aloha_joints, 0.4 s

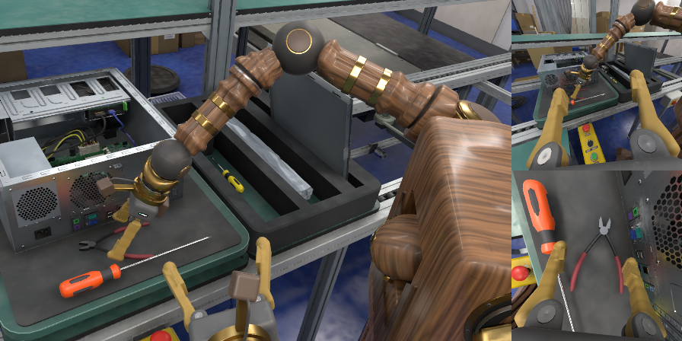R joints 109 13 34 81 95 24 50, 619 -125 100, 44 15 -89, 33 -94 0, 91. L joints 141 70 25 140 73 -19 28, 377 117 354, 40 -92 -7, -88 -40 26, 100. Torso joints 377. Camera 316 506 788, 7 -80 -59, -97 -19 13
[2.467, 1.213, 0.433, 2.451, 1.281, -0.337, 0.492, 1.00, 1.903, 0.234, 0.595, 1.418, 1.663, 0.412, 0.871, 0.91, 0.377]

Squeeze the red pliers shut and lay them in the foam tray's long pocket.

[2.466, 1.213, 0.434, 2.451, 1.281, -0.337, 0.492, 1.00, 1.864, 0.309, 0.671, 1.390, 1.742, 0.438, 0.617, 0.91, 0.377]
